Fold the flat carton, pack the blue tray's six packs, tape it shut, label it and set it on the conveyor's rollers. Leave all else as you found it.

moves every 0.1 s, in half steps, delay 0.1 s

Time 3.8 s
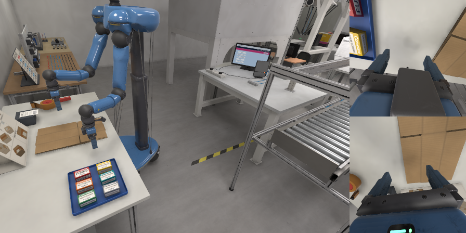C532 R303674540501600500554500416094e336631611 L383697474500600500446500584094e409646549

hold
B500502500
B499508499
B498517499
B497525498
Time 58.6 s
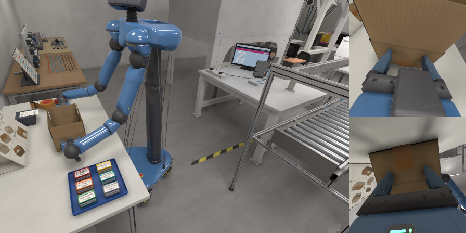C532 R308699542548536420586500551082e356657606 L346699479452536580586500551082e424657491

R488492523 L515494478
L506496493
hold
hold
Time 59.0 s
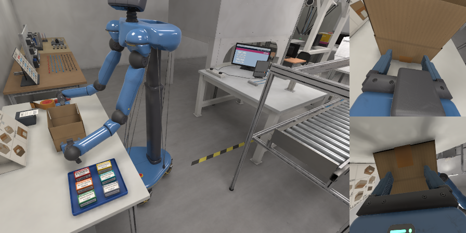C532 R307698545548536420586500551082e355657607 L348698476452536580586500551082e425657489

R498500501
L500500500
R491494508507508491460 L512498477494492492490
R478486525518522472460 L536494438481478476500
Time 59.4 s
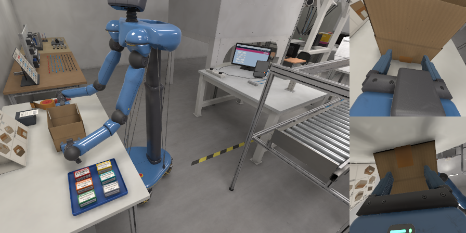C532 R306698546547537420587496549082e354657607 L349698474451539578585499553082e426657489

R474482531529532452460 L553492416471466458500
R479484527537536436500 L558496414471458443500
R484486518542536427500 L559502420477450436500
R484486513544538426460 L558504422478442435500
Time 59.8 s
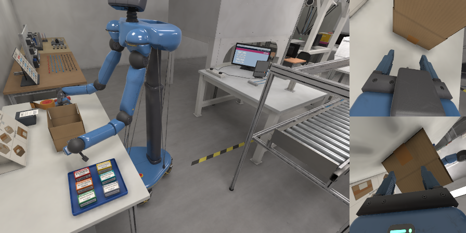C532 R301694552543538418579440514046e353656610 L362697454454575547555482582072e432660492

R486484508544538426460 L559504424482436438500
R487480506543538424460 L559500426483432442500
R488476503545538424460 L562498427485428445500
R491476500545536424472 L561496430484426448500
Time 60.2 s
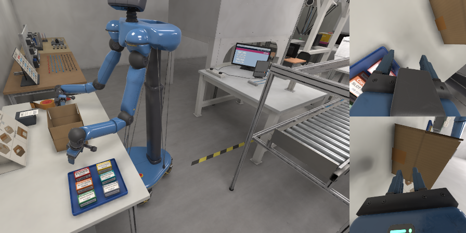C532 R298689553542541419532410471006e352656610 L375697437475595517498481598072e432660493

R493478494546536425500 L561496430483424451500
R494478492546538425500 L560496432483424455500
R494476492546538425500 L548496449487442464500
R494476492547538427500 L523496477494472481500
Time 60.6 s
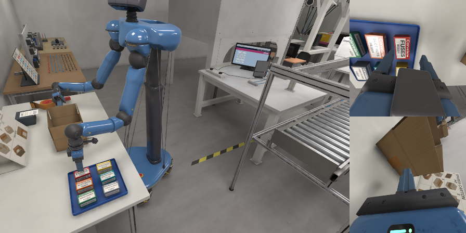C532 R297685552544543421477421444000e350654609 L386696425497600501452498588072e430658490

R496476491547540427500 L505500496498492494500
R497476493547540427500
R497476493548540429500
R496476491548542429500
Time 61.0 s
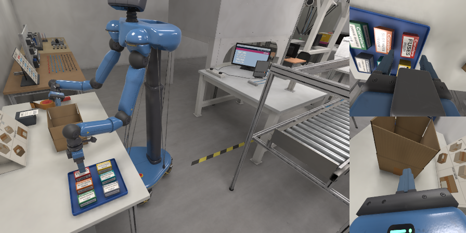C532 R296680550546546424427470438000e348653607 L386696425500600500449500586072e429658489

R497484493537532445500
R498492496517516475500
R500498500504504494500
hold
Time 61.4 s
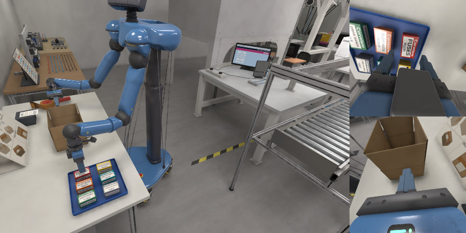C532 R295678549546547425415501448000e347652606 L386696425500600500449500586072e429658489

hold
R500498500
hold
R500498500
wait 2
L500520500
L500544500500498500500
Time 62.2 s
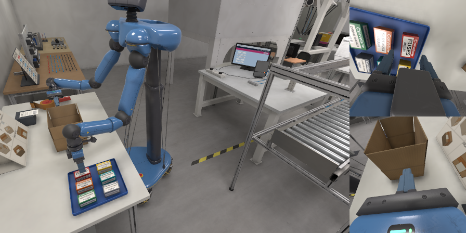C532 R295678549546547425415500448000e347652607 L386698425500600500449500586072e429658490

L499552503500496500500
L498550501500496500500
L498550501500496500500
L500546500500496500468
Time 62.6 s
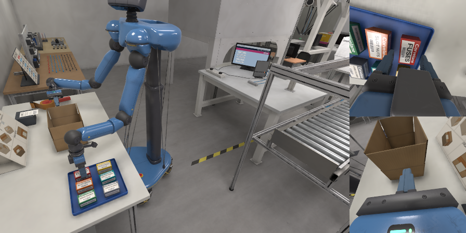C532 R295678549546547425415500448000e347652607 L386708425500600500447500585072e430659491

L500528500
L500508500
hold
hold
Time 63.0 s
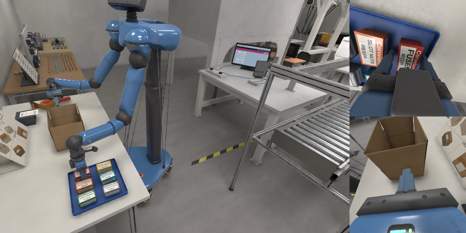C532 R295678549546547425415500448000e347652607 L386714425500600500445500584060e430659491

hold
hold
hold
L500492500
L500458500
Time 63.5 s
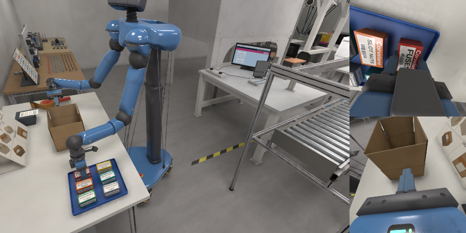C532 R295678549546547425415500448000e347652607 L386712425500600500445500584049e430659491

L500418500498504501500
L495396509495518504500
L489392520492536506500
L480402535482558508500
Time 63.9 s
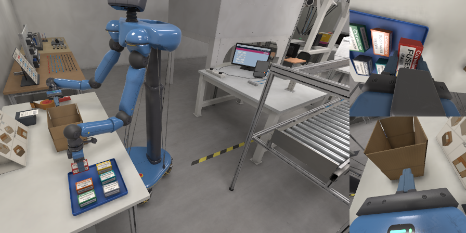C532 R295678549546547425415500448000e347652607 L384690428496600494463504593049e430659492

L471416548472572510500
L463430560470578511500
L459436566471580508500
L457438567469578505500
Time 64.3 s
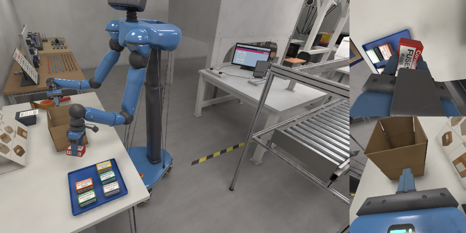C532 R295678549546547425415500448000e347652607 L377676439482596480512522597049e432663501

L457440567470576502500
L456444569472576501500
L455448572471576499500
L452456575471574498500
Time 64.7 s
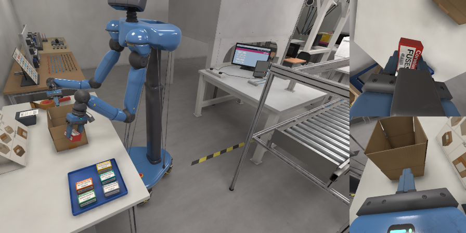C532 R295678549546547425415500448000e347652607 L368663455467591473561542567049e433664507

L449466579474574496500
L448480581477574493500
L448488581478574490500
L446496582478572490500
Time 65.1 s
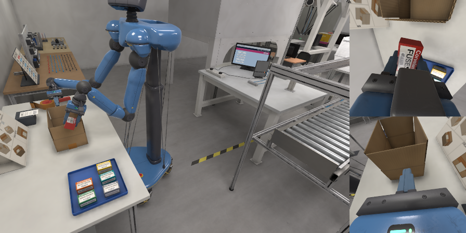C532 R295678549546547425415500448000e347652607 L355658475457588478589545508049e431664512

L445498583478572490500
L445500585478574490500
L447500584478574490500
L447498584478572490500
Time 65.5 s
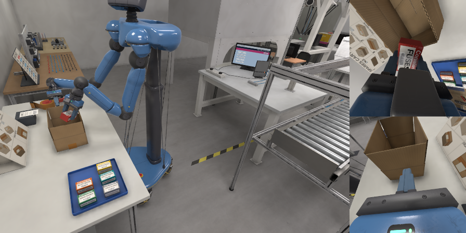C532 R295678549546547425415500448000e347652606 L345658491455588486583536459049e426663515

L447498584476572491500
L445500585479570492500
L444500588483562492500
L442498593494538492500
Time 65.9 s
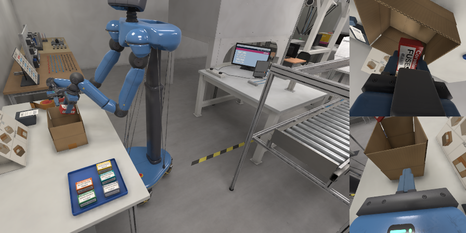C532 R295678549546547425415500448000e347652606 L333658510456590495553521418049e417660519

L445498589506514493500
L466498556
L488498518502500499500
hold
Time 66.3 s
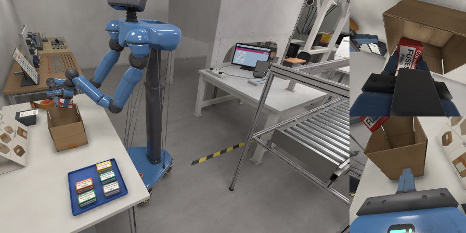C532 R295678549546547425415500448000e347652607 L325658523459591500548521415049e409657523

R502498499 L503500497
hold
hold
L506504499
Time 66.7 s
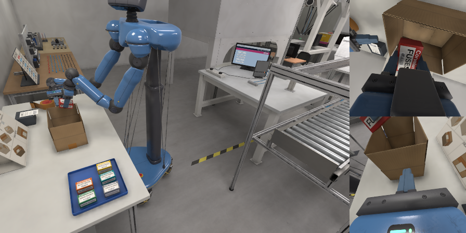C532 R295678549546547425415500448000e347652607 L326658523459591500548521415049e410657523

L513510501501500497500
L512528503500500491500
L507548506502500484500
L497572508501500473500
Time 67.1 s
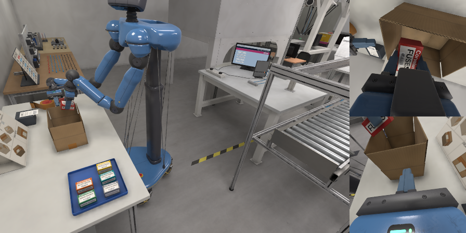C532 R295678549546547425415500448000e347652607 L328665523465594500549518415049e411658523

L490592511501500462500
L489600514501500456500
L489600514499500457500
L493600514500500474500
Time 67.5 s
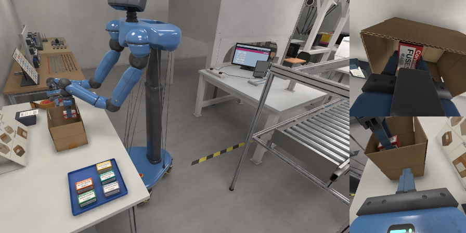C532 R295678549546547425415500448000e347652607 L325689526499600500552500415049e403653524

L499598513
L502590510
L502580510
L501562508
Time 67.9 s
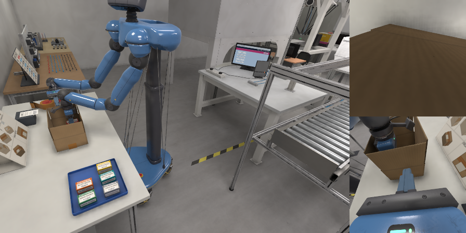C532 R295678549546547425415500448000e347652607 L325706528500600500553500415049e404654525

L501544506500500500514
L499524503500500500509
hold
L500500500
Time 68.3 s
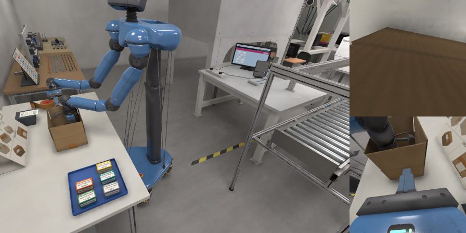C532 R295678549546547425415500448000e347652607 L325713529500600500553500415063e405654525

hold
hold
hold
hold
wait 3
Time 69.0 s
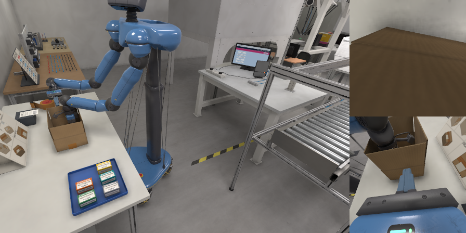C532 R295678549546547425415500448000e347652607 L325712529500600500553500415058e405654525

L501498502
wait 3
L501450493
L502398488
L500376485500500504500
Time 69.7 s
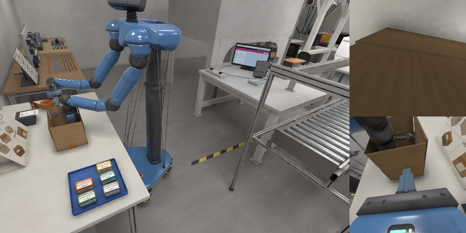C532 R295678549546547425415500448000e347652607 L325702528500600500552500415058e404654525

L502374484500500509500
L504372483500500526500
L508372479499500544500
L527386462497500549500
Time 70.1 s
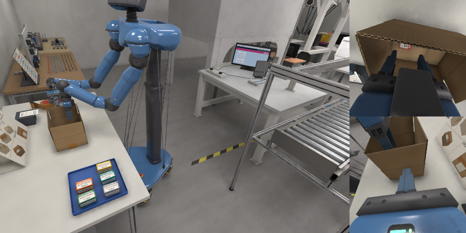C532 R295678549546547425415500448000e347652607 L326674524480598500551511415058e407656523

L548408444495496544500
L569446428498484529500
L582478418504466518500
L584496413514442511500
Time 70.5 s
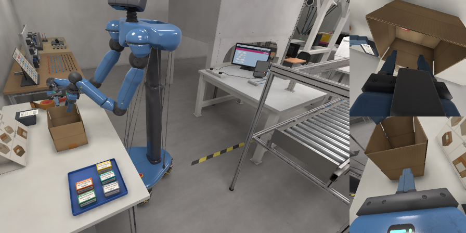C532 R295678549546547425415500448000e347652607 L337661512458591496555522419058e423663519

L582500414524422511500
L581500415529414511500
L580500413526412510514
L582502412526410510500
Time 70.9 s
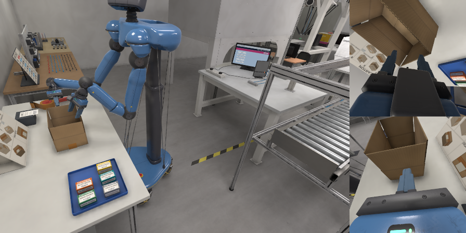C532 R295678549546547425415500448000e347652607 L356661491455588485588540474058e436666517

L582504412527410512500
L581512415526412510500
L582522418527410508500
L584532422527410506500
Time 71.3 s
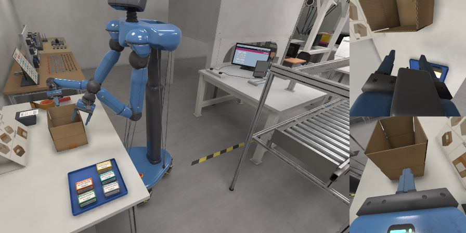C532 R295678549546547425415500448000e347652607 L374664472461589476579545542072e444667518

L585538426528410503500
L585542430528408503500
L586546432526408504500
L586546432524408505500
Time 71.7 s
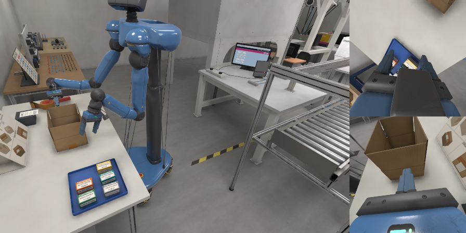C532 R295678549546547425415500448000e347652607 L389672459474593474539535585072e448667519

L586546432524408505500
L582552432526406504500
L573562438527410501500
L550578459529438492500
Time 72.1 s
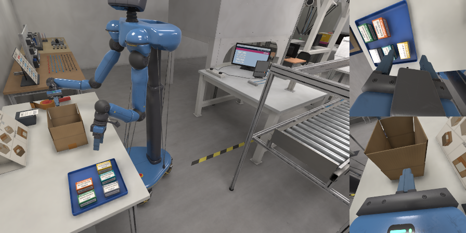C532 R295678549546547425415500448000e347652607 L407683444487597480473516595072e448667515

L524584481529470487500
L508554494518490490500
L502518499
hold
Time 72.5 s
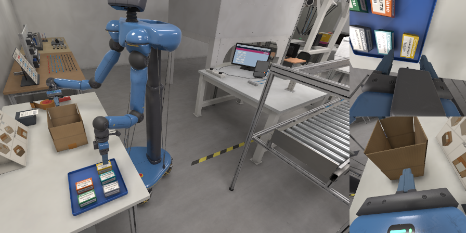C532 R295678549546547425415500448000e347652607 L412696440497600494454504589072e446666511

L503498501500500500500
hold
L500504500
L497522499502498499500
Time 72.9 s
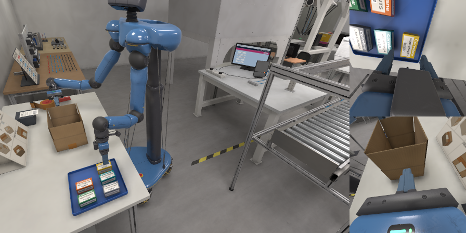C532 R295678549546547425415500448000e347652607 L412696440497600494454504589072e446666511

L497542499506498498500
L498550501506500498500
L498550501504500498500
L500550500504498498500
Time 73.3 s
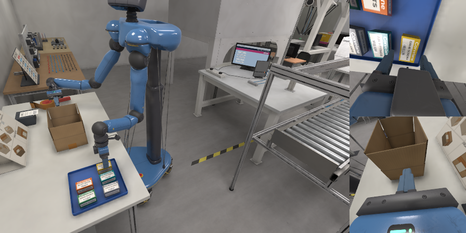C532 R295678549546547425415500448000e347652607 L411706440499600497454502589072e446666511

L500546500506498498468
L498528501
hold
hold
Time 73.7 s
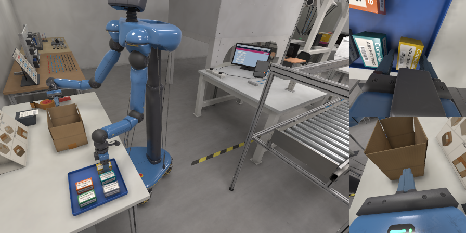C532 R295678549546547425415500448000e347652607 L411713440500600500453500588050e446666511

hold
hold
L502492499
L502454499
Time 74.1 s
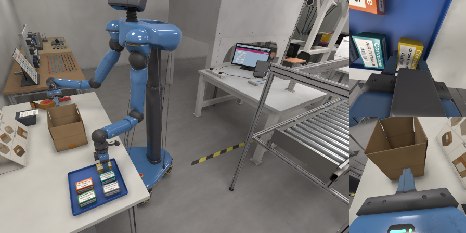C532 R295678549546547425415500448000e347652607 L411713440500600500453500588049e446666511

L498412501496504502500
L490392507483524507500
L480388515472546510500
L464400529467566510500
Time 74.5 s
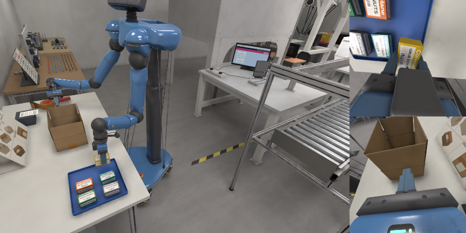C532 R295678549546547425415500448000e347652607 L409692441494599489469509595049e446667512

L449416538467576505500
L438428542470580502500
L432436545473582499500
L429440546472582497500
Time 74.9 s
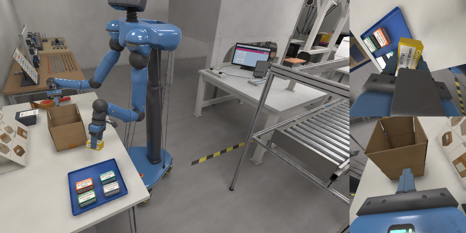C532 R295678549546547425415500448000e347652607 L396675450481595474527531591049e447667517

L427442547472580497500
L426444550472578497500
L426448552472578497500
L426458556472578495500
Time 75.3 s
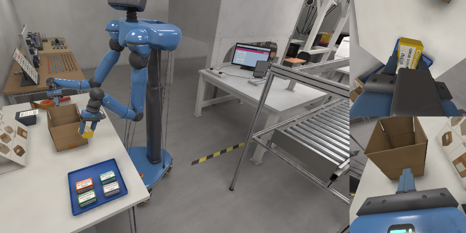C532 R295678549546547425415500448000e347652607 L378662463464589470577546545049e444667516

L425466563473578494500
L426476569476578491500
L427486573477576488500
L431494576477576488500
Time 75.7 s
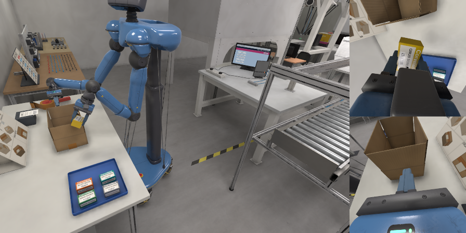C532 R295678549546547425415500448000e347652607 L364658476456587476590543493049e438666516

L432498580477576488500
L432500580476576489500
L432500580476578489500
L432498580476576489500
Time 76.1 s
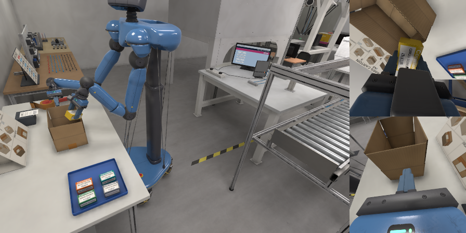C532 R295678549546547425415500448000e347652607 L350658494453587486572529437049e430665517

L430498579478570490500
L420500583492546491500
L419500579505518491500
L448498551
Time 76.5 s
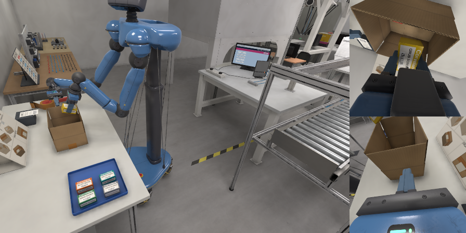C532 R295678549546547425415500448000e347652607 L333658512456590495548519414049e417660520

hold
L500498500503498501500
hold
L504500498
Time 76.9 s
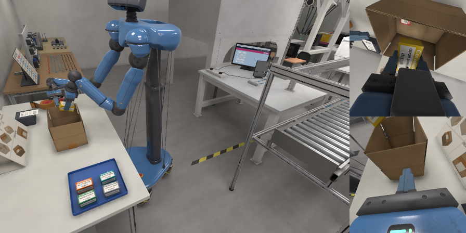C532 R295678549546547425415500448000e347652607 L331658514457590497548520415049e415660520

L509504500
L514510503499500498500
L513524501501500493500
L511542500503500486500
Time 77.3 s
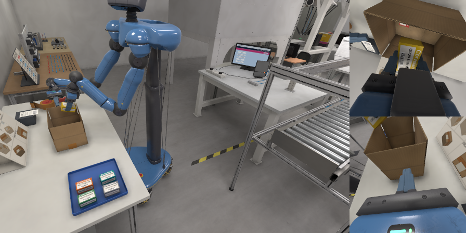C532 R295678549546547425415500448000e347652607 L333661514459591497548519415049e417661520

L504570498502500475500
L497592499503500466500
L495602498504500459500
L497602499504500459500
